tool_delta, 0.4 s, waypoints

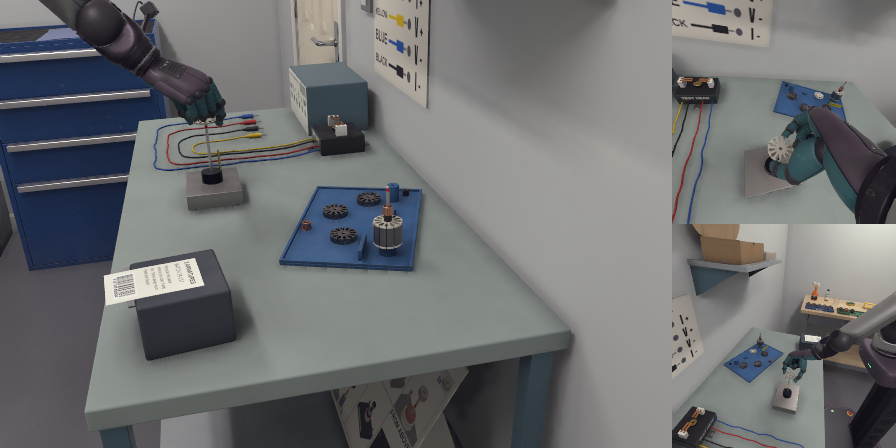R -250 318 1148, 13 92 38, 95 -1 -30, 25, tips 15 18 124, 15 74 125, 6 43 72, -10 40 64, -22 39 58. Base. Camera 469, -2 42 91, 100 4 0

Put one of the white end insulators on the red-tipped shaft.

R485499536500500500497t500501501i500498500m500500500r500500500l501500500 B500500500
